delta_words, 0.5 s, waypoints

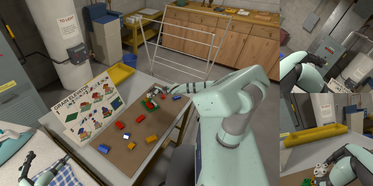R 59 827 880, -78 57 -27, -33 -1 94, 16, tips 13 19 104, 13 57 105, 5 38 53. L -240 397 194, 7 13 99, 100 -3 -7, 81, tips 13 10 103, 18 -89 104, 3 -89 105. Base. Camera 893, -1 68 74, 100 1 0

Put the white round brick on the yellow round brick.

R down 2 near 1 tipaway 0 close 15t501514496i502486496m500500500 L right 1 near 1 tipaway 0 B500500500
